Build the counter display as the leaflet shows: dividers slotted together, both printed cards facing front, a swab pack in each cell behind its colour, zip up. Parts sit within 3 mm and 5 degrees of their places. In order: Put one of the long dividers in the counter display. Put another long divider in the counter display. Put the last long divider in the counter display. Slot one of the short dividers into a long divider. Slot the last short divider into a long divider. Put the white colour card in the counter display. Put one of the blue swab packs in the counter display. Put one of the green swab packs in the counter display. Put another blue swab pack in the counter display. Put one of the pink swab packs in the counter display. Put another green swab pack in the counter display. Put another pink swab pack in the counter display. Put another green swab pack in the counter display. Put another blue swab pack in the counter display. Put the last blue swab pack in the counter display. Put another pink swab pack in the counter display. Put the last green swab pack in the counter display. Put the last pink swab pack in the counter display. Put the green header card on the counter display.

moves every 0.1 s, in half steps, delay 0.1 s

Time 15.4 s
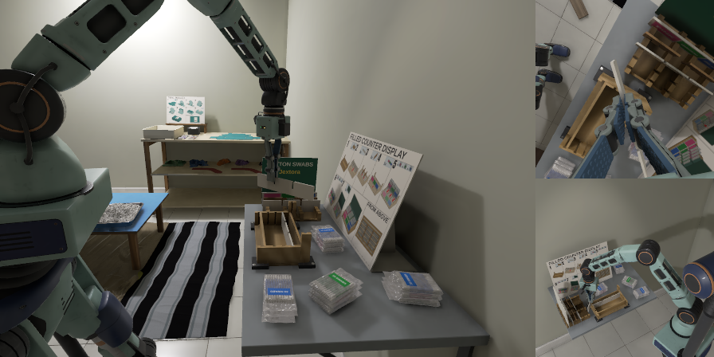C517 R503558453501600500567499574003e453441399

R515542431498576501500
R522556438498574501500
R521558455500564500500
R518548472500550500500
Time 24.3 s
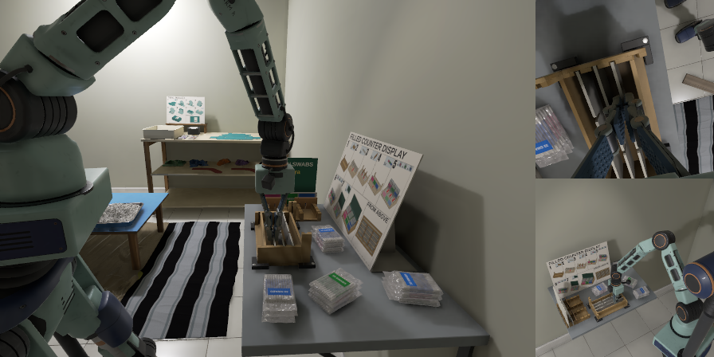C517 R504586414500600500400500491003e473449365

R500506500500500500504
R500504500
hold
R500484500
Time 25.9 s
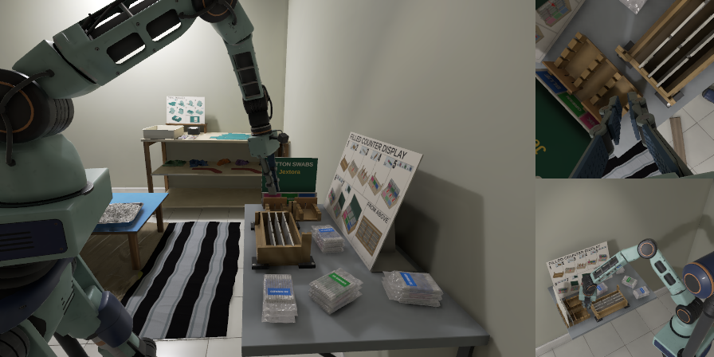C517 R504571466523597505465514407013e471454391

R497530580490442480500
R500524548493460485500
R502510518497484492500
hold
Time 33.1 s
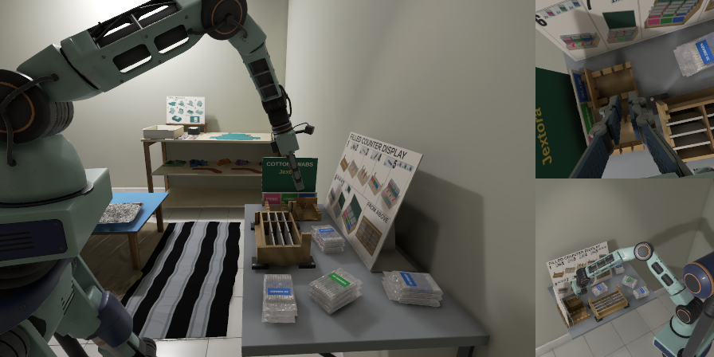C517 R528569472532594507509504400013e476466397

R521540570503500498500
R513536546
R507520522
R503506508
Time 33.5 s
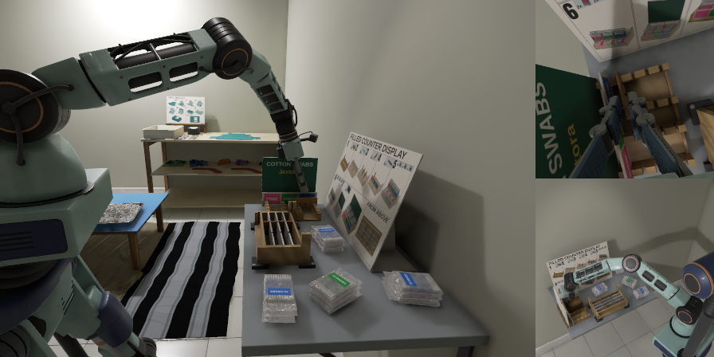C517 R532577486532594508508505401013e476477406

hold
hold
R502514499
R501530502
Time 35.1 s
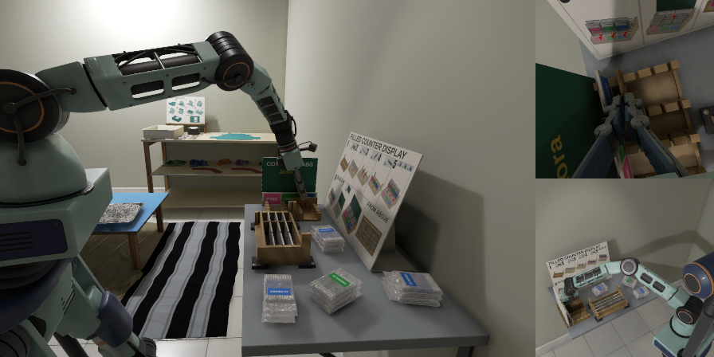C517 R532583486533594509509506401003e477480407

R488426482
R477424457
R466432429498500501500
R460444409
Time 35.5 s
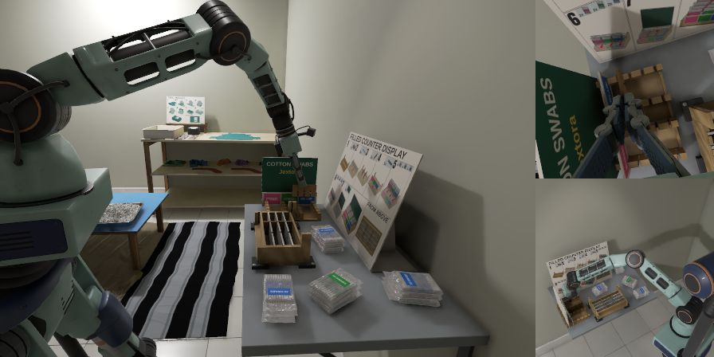C517 R528567477534594510509507401003e474464397

R457458397497500502500e483420418
R457472389
R461486387497500502500
R462496386
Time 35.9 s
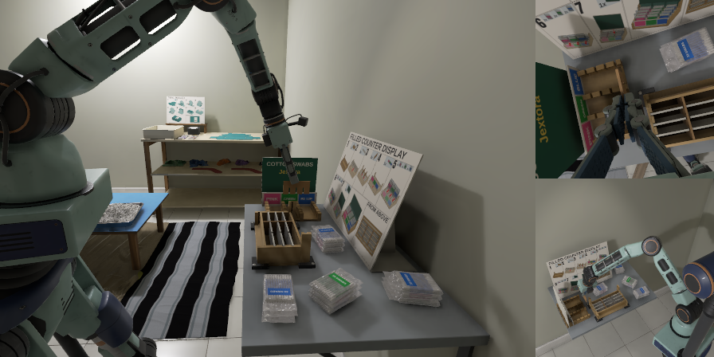C517 R519560457534594509509506401003e470450383

R464508385497500502500
R466520384
R471530388496502500500e474470452
R475536395e482480464
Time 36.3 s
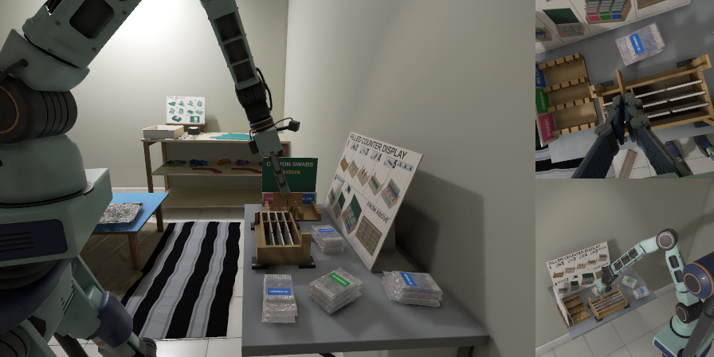C517 R510564430534594507509505401003e460436367

R480538418497500502500
R485534443
R493522471
hold
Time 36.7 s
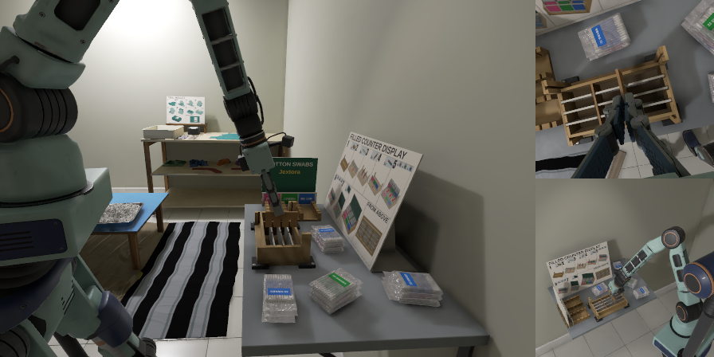C517 R506570417533594507509504400003e458435364

hold
hold
R504500500498500511500
R507502500496498524500
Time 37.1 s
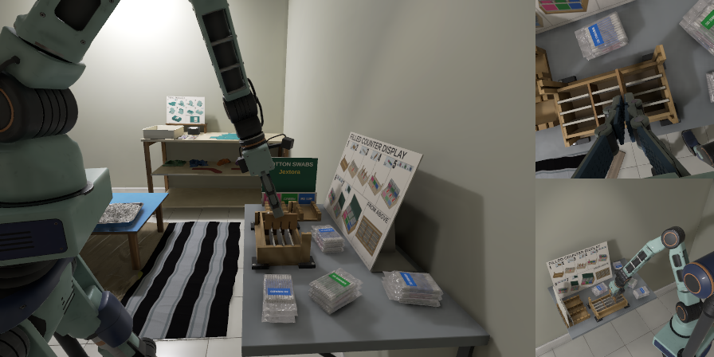C517 R506570416530595505509503400003e460436363

R507508503499498520500
R503512501
R501510502501500497500
R503508501501500494500
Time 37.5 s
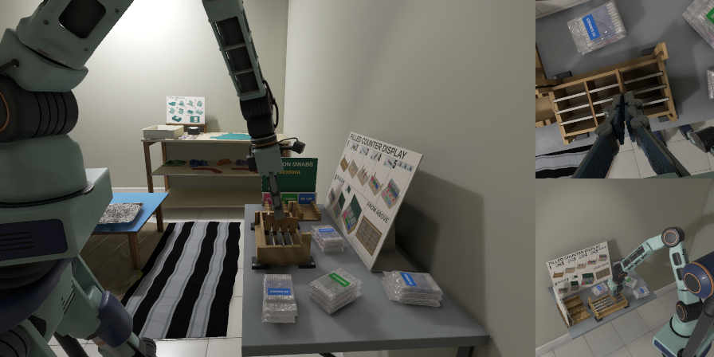C517 R507572417522597505509503400003e464440360

R503506501502500492500
R497506499501500490500
R496508500500500488500
R496510500501500490500
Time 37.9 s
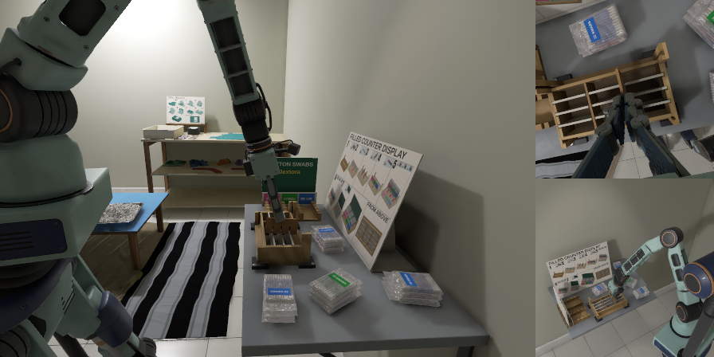C517 R507574417528596506509503400003e462438363

R496514500500500493500
R496520500501500497500
R497528499
R499530498
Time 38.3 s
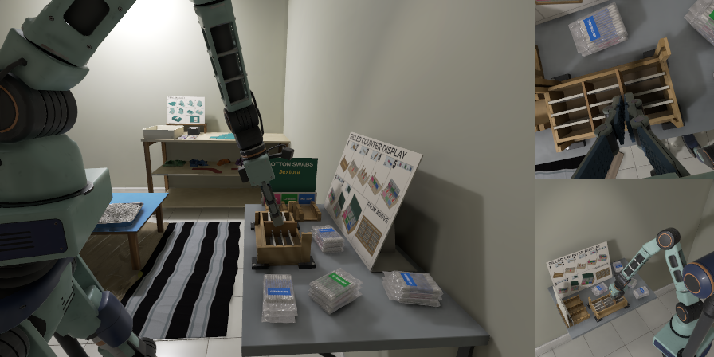C517 R506578417532594506510503401003e463439368

R498528501
R498524501
hold
R500504500
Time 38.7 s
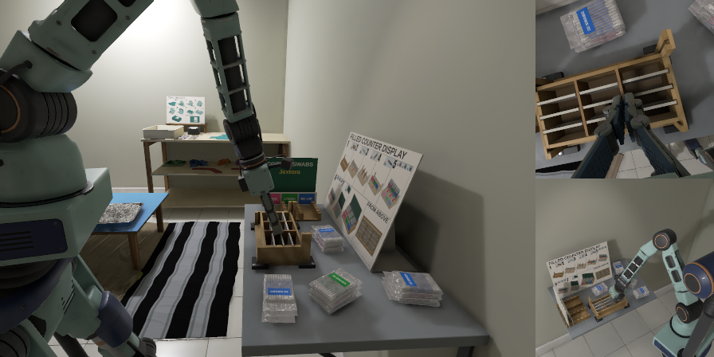C517 R506583417533594506509503400003e466442370

hold
hold
R500502500500500500510
R500502500500500500504
R500502500
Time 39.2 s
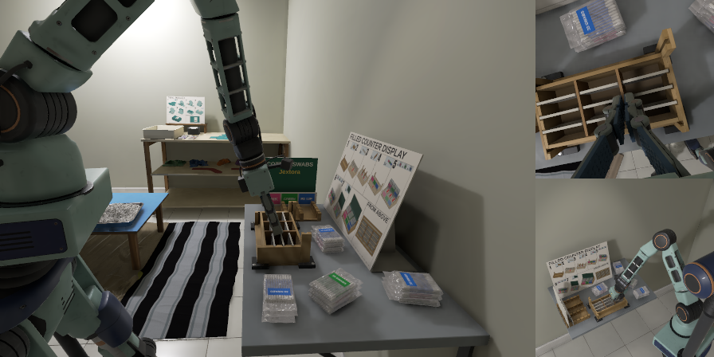C517 R506583417533594506510503401006e466442370

hold
R501490502502500499500
R498466504501500497500
R488450529499500491500
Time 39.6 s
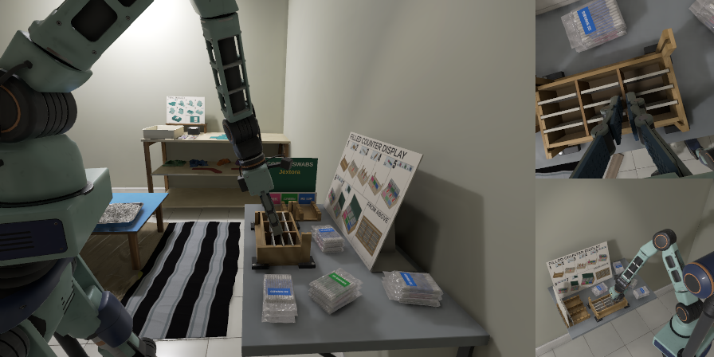C517 R506581417533594507510503401010e463439370

R472450568500502486500
R462460600499502484500
R459470614499500484500
R459482617500500486500
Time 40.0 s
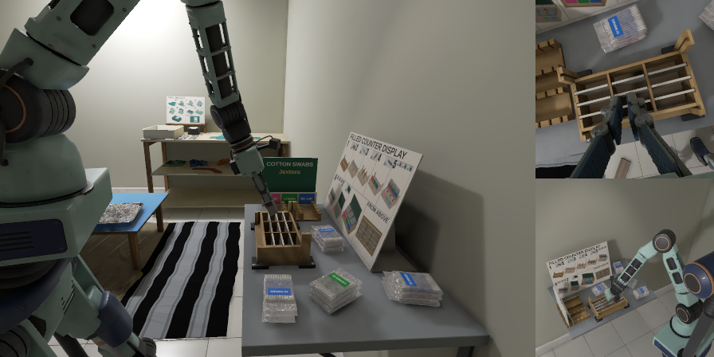C517 R500571433543590506509502400010e457437382

R462490618501500487500e502532577
R463498619500500488500e504542581
R465502620500500488500
R465508623502500489500
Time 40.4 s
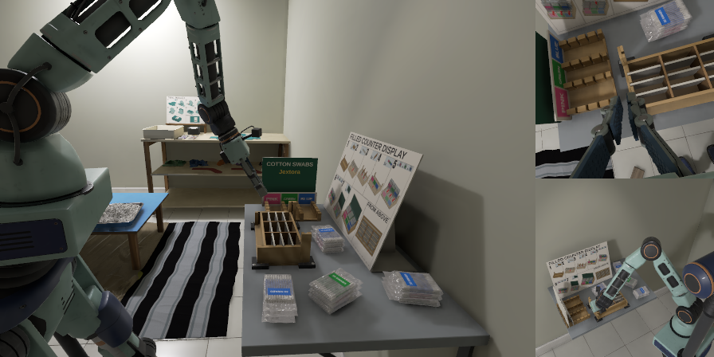C517 R494569456551586505509500400010e458442395

R469512622502500489500
R478516607501500487500
R485518584501500487500e485554565
R492514550502498492500
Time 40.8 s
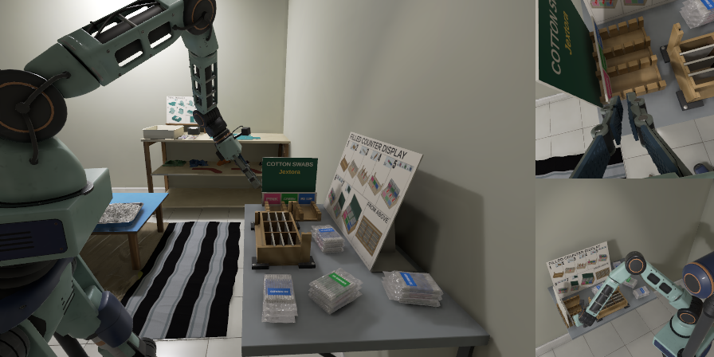C517 R487573485559581504508499400010e454458419

R500508522
hold
R502498499502500499500
hold
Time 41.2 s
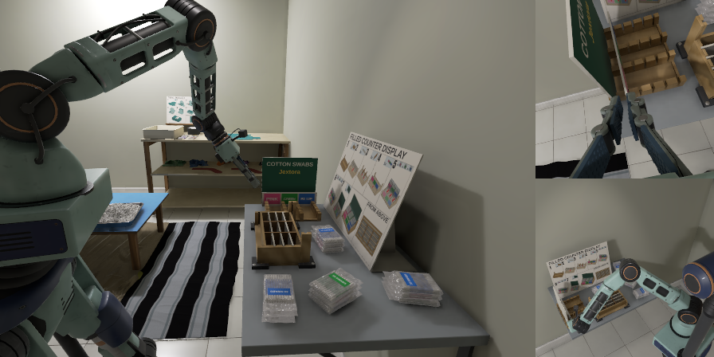C517 R487574489561579505509499400010e454460421

hold
R516518499
R531534499500498500500
R532536501
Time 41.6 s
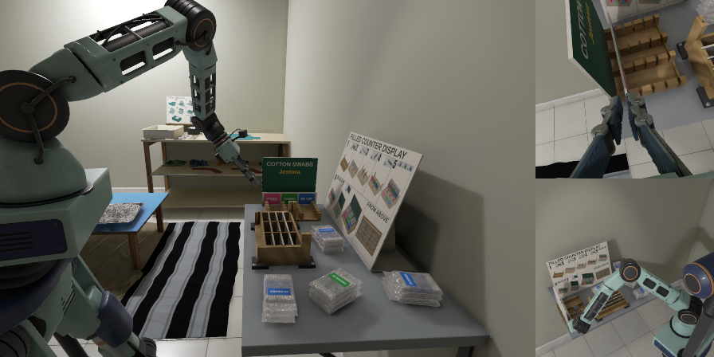C517 R488575489561579505509499400010e454461421

R523528502
R514516503
R507508500500500500490
R503502501
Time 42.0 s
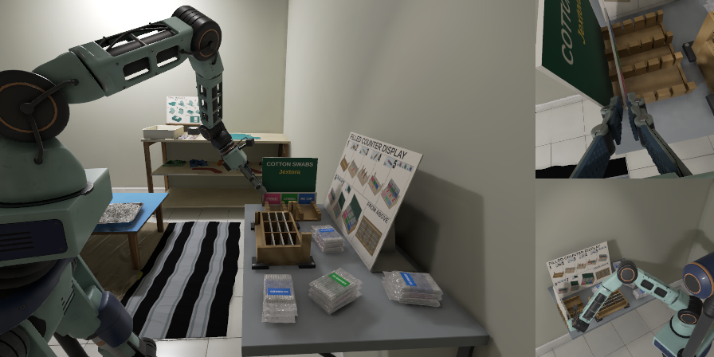C517 R494582489561579505510499400010e457465422

hold
R500500500
hold
hold
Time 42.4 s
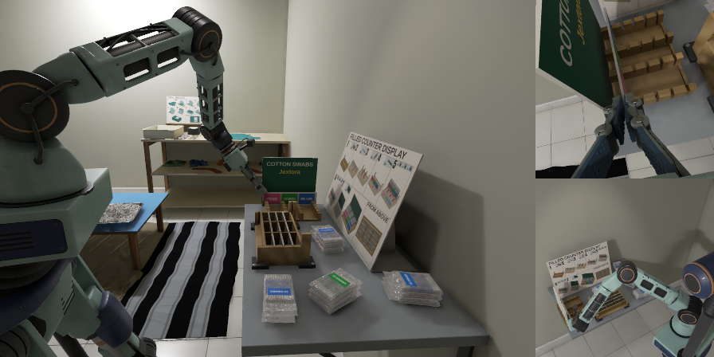C517 R494582489561579505509499400003e457466422

R500496500
R500474500
R501448497501504502500
R501426480503522508500
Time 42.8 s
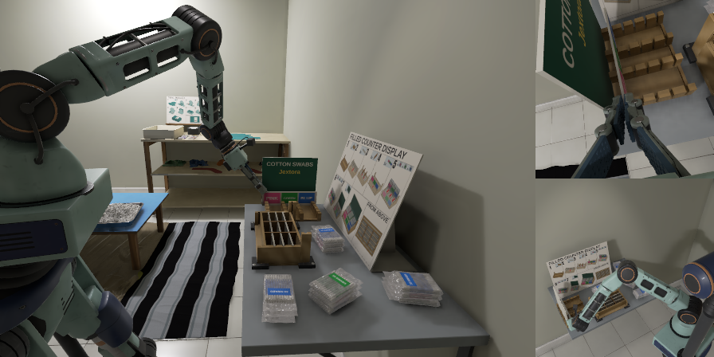C517 R494578489561579505509499400003e456462420

R507416460504542514500e505460463
R508412445504558517500e507466462
R509414432504572517500e504470469
R504428428501576513500e501482480
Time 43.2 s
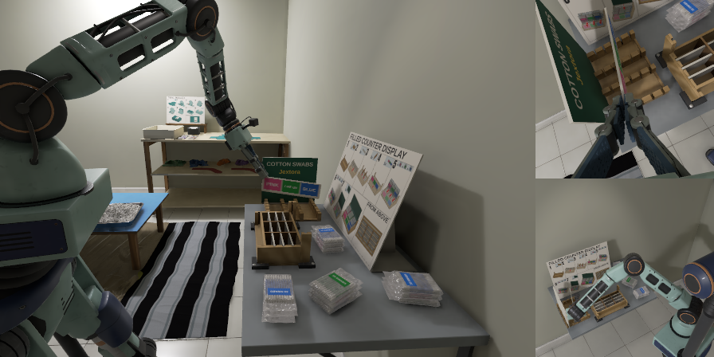C517 R495562482554584492481502402003e457455414

R503444427497576509500
R500464426494578506500
R499484429491578501500
R497514433486576497500
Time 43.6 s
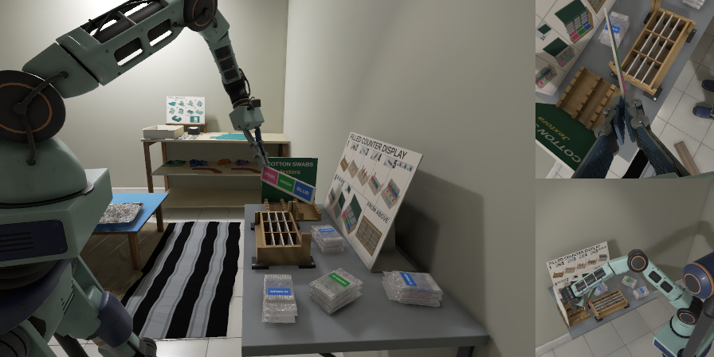C517 R495548464531587463425499434003e458453411

R494542442484572494500
R494572454483564492500
R497586469486550493500e524578534
R497572485491532494500e519564526
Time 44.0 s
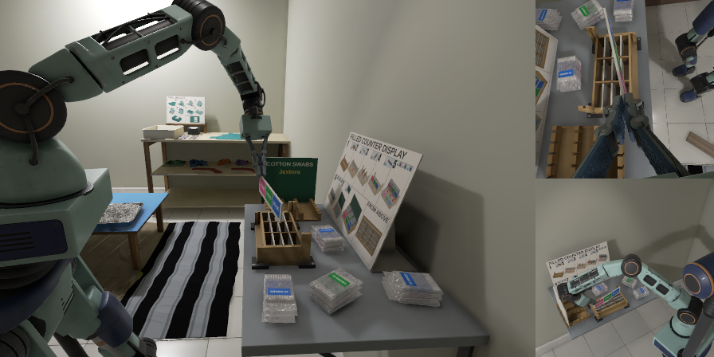C517 R494559452510581442402498480003e462468418

R500544496497514495500e509536513
R499520498498504497500
hold
hold
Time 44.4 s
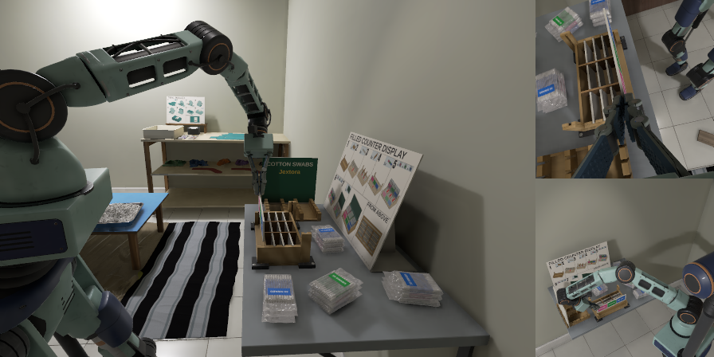C517 R493568451506578438400500491003e463473420

hold
R502508499
R502518499502502499500
R502520499
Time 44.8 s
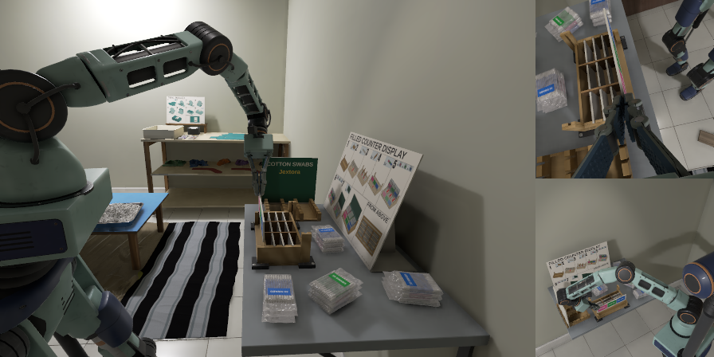C517 R494569451506578438400500491003e464474420

R500520500
R500534500
R501554502
R501570502
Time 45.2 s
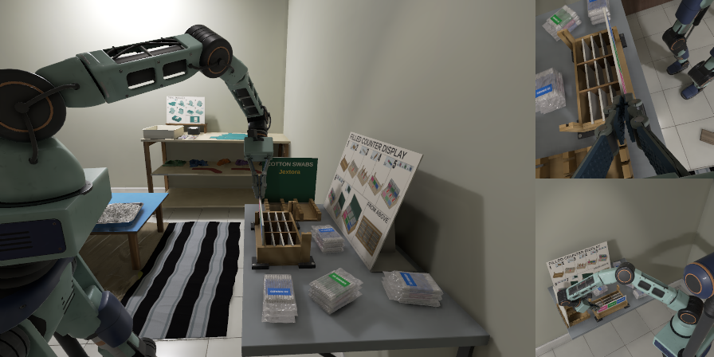C517 R494570451506578438400501492003e464475421

R502578499
R505504504500500500500
R507452503
R502466503
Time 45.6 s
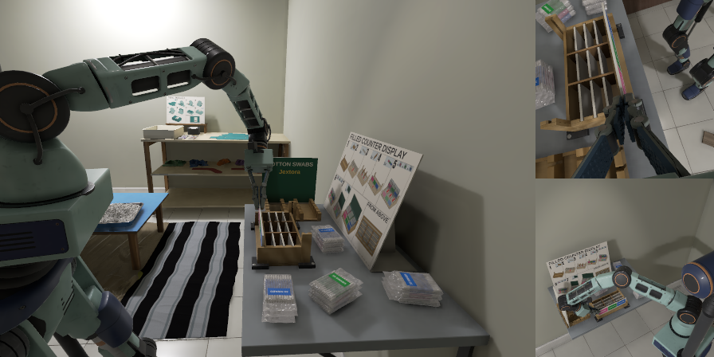C517 R494574452506577436400501492003e463478423

R504502502499500498500
hold
R501500502
R503496501
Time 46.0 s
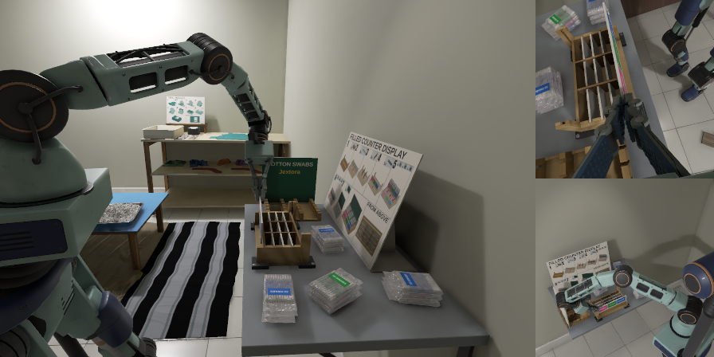C517 R494573451505577436400501492003e463478423

R503486501
R500478500
R497476499504498502500
R496482498
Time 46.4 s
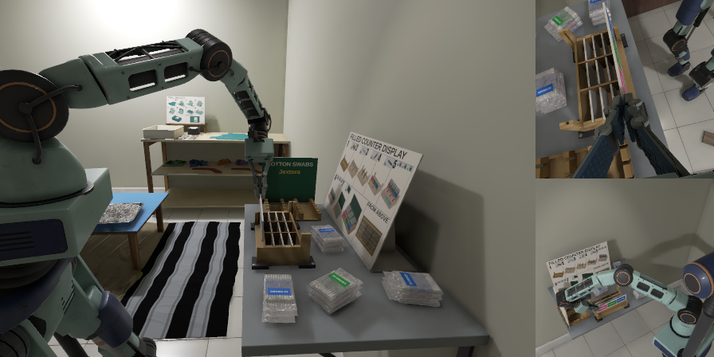C517 R494571451506577436400502492003e463476423

R499490498
R500498500500500500500
hold
R500500500
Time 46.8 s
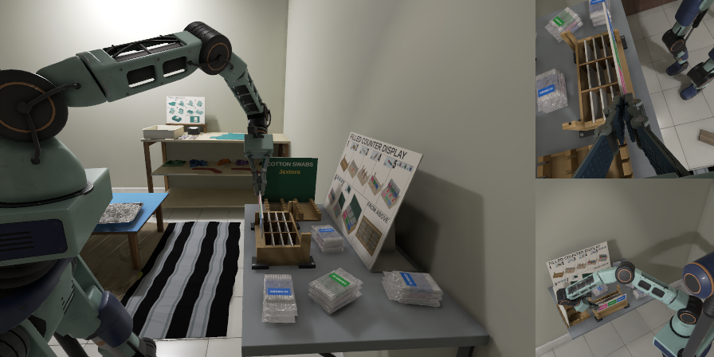C517 R494568451506578438400501491003e463473421

R500502500
R501510497501500502500
R501518497
R501520497
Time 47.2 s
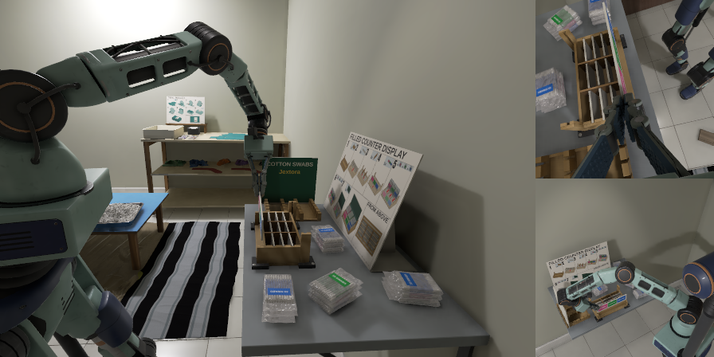C517 R494570451505579439400500491003e463474421

R500524500
R500534500
R501542502
R501540502
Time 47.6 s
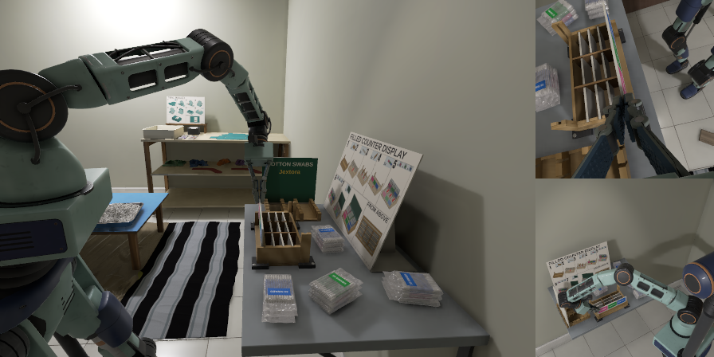C517 R494577451505578438400500491003e464478422

R500530500
R502516499
hold
hold
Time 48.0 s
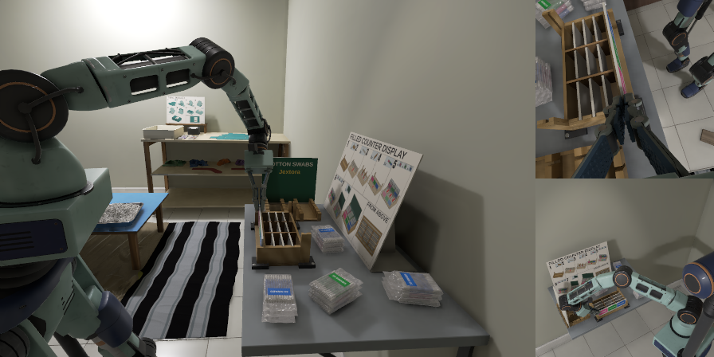C517 R494582451505579438400500491003e464481423

R500500500500500500510
R500500500500500500504
hold
R500500500
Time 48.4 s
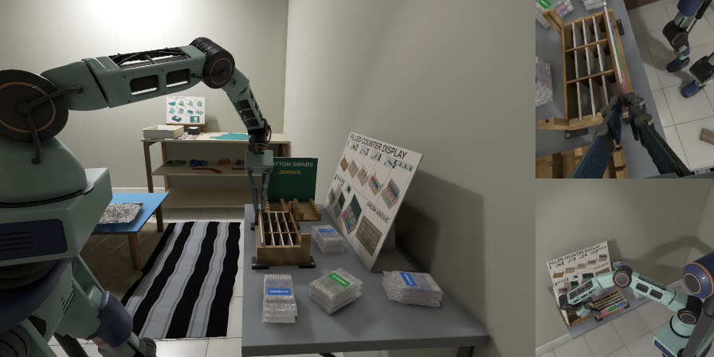C517 R494581451505579439400500491010e464480423

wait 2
R498476508e502494496
R498452516
R498436516
R496428512
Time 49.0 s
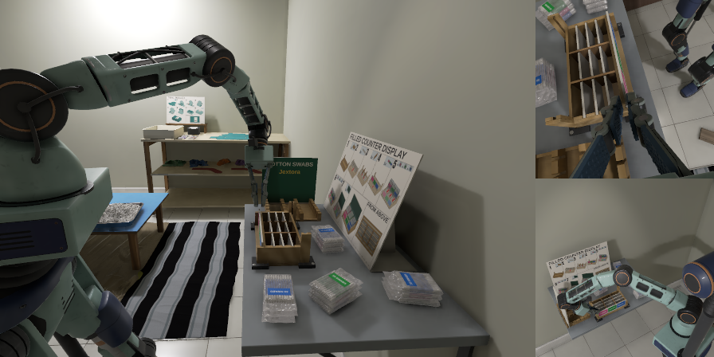C517 R494575453505579439400500491010e463477422

R497422507
R500422500
R502434499
R500452500
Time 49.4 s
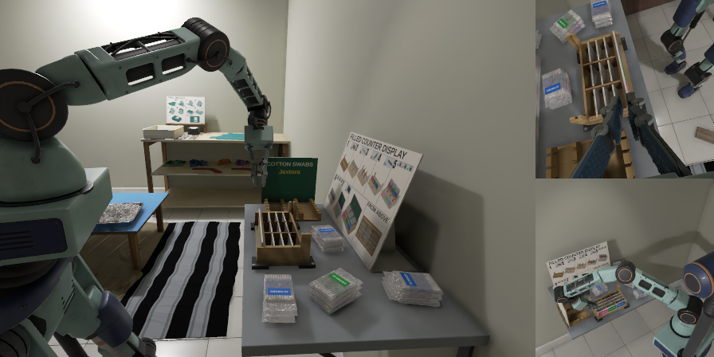C517 R493560454506579439400500491010e461470421

R500476500
R500492500
R500500500
hold
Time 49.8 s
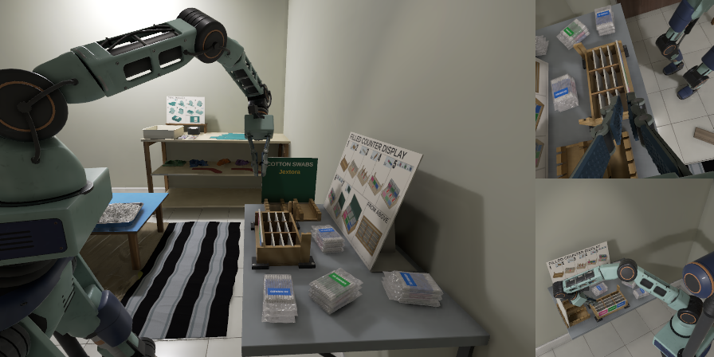C517 R493553454505579439400500491010e460467420

hold
B500498502
B499495505
B499491509
B499487512
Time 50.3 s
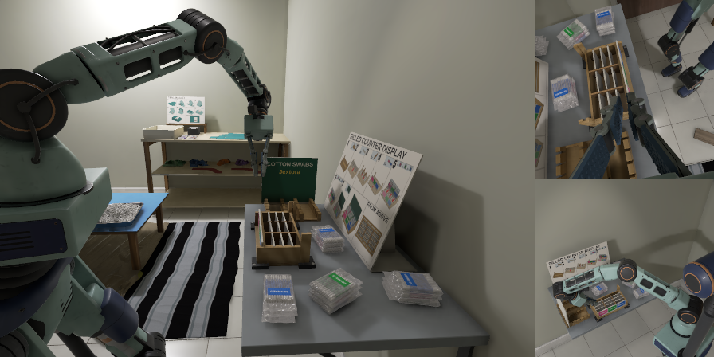C517 R493553454506579439400500490010e460467419

B499484515
B498481518
B498478522
B498475525
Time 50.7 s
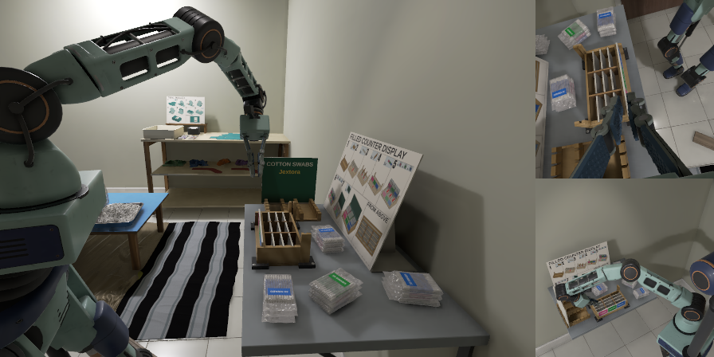C517 R490553452509579439401500486010e459467416

B498472527
B498469529
B498467531
B498466533
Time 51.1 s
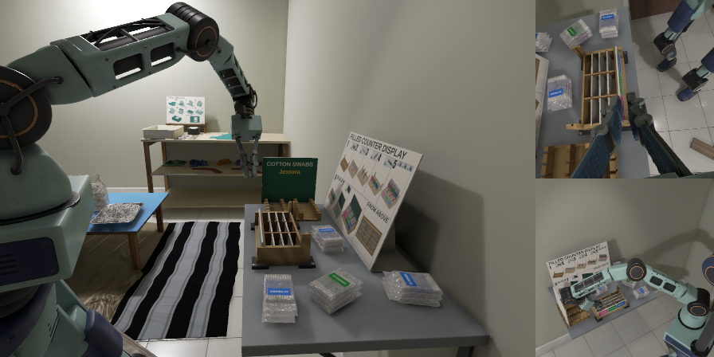C517 R485553447514579440403500477010e457467407

B497465535
B497464536
B497462536
B498462536
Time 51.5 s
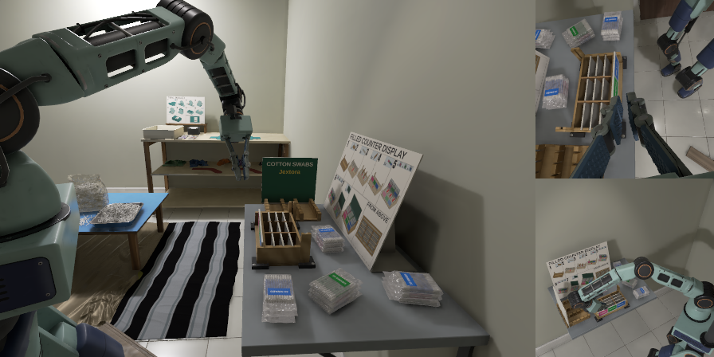C517 R479553441521579442406500466010e456467398

B498462536
B498462537
B497463536
B497464535
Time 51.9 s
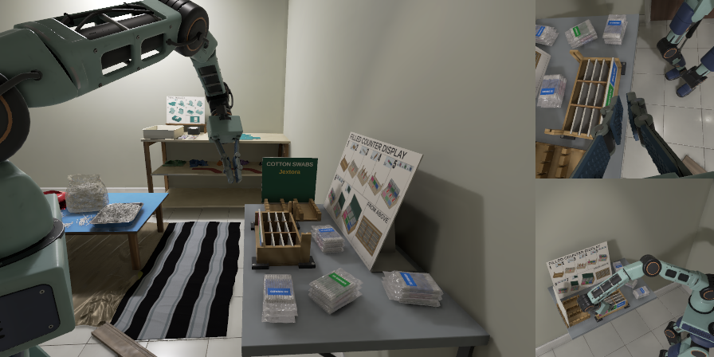C517 R475553433527579445410500456010e456467389

B498465534
B498467532
B498468530
B498471528
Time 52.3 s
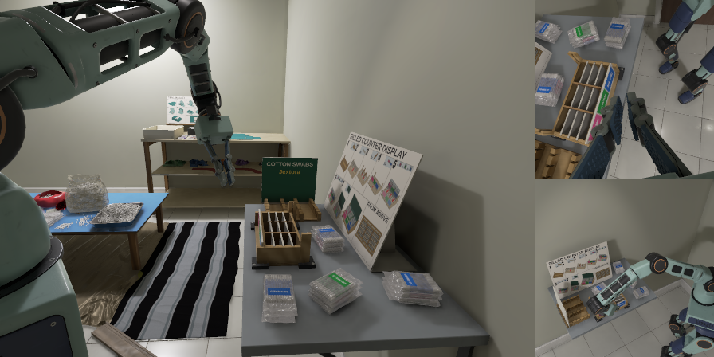C517 R471553428532579447415500448010e457467382

B498474526
B498477523
B498480520
B498483516
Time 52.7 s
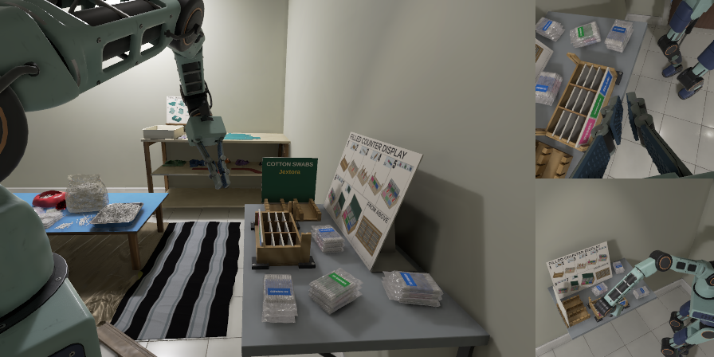C517 R469553422536579450419500441010e458467376

B499486513
B499489510
B499493507
B500497504
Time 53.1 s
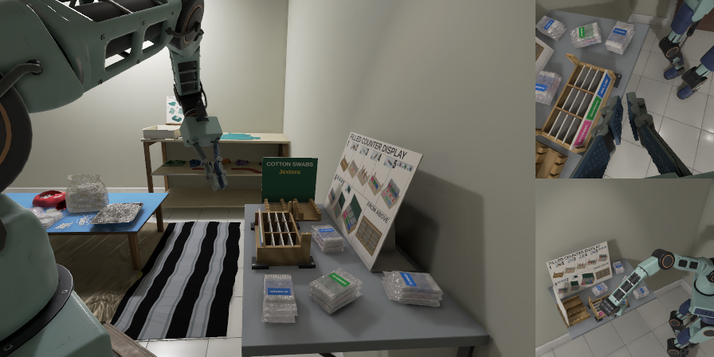C517 R468553419538579452422500438010e459467372

hold
hold
hold
R517504475511508502540
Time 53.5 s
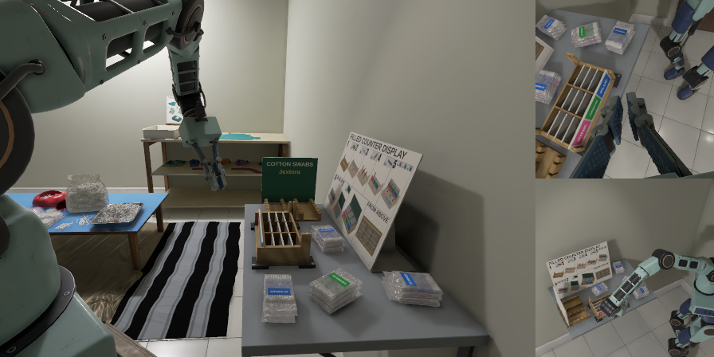C517 R468553419539579452422500437010e459467372

R536510448521516503540
R552516426525520505540
R557526415523520506540
R563530409522520508538
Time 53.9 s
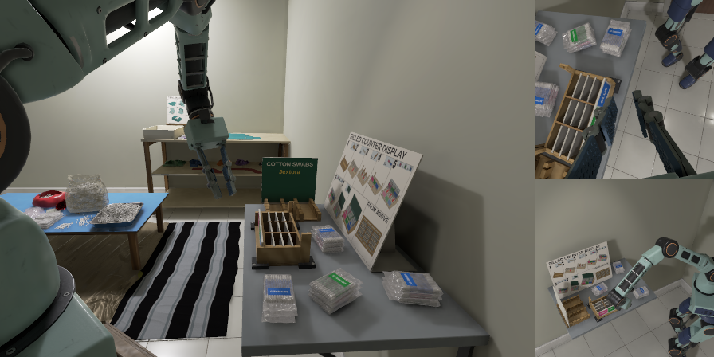C517 R476556406532586460416507447041e471450357

R563532409520520509500
R561534411520520509500e546450420
R561536411520520509500
R563538409521522510500
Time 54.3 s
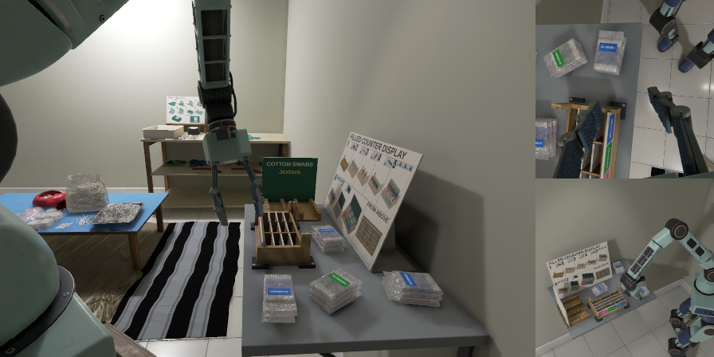C517 R487563388523592470409510460072e478440343

R561540411522526512500
R561542413523528514500
R556542421524528515500
R544542436522528516500
